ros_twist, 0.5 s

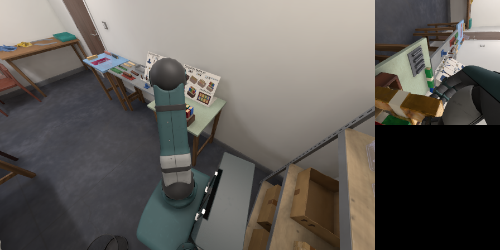R 350 -505 238, -20 -67 -71, 97 -24 -4, 25, tips 15 27 124, 24 66 125, 6 68 125. Base. Head -64 50. Camera -26 103 855, 28 -58 -77, -90 -44 0

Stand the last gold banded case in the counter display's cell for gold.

twist: {linear: {x: -0.033, y: -0.065, z: -0.021}, angular: {x: 0.04, y: -0.02, z: -0.14}}
gripper: {position: 0.011}
thumb: {thumb_x: 0.000, thumb_y: 0.000, thumb_z: 0.000}
index: {index_x: 0.000, index_y: 0.000, index_z: 0.000}
middle: {middle_x: 0.000, middle_y: 0.000, middle_z: 0.000}
cmd_vel: {linear: {x: 0.000, y: 0.000}, angular: {z: 0.000}}
head: {pan: 0.00, tilt: 0.00}
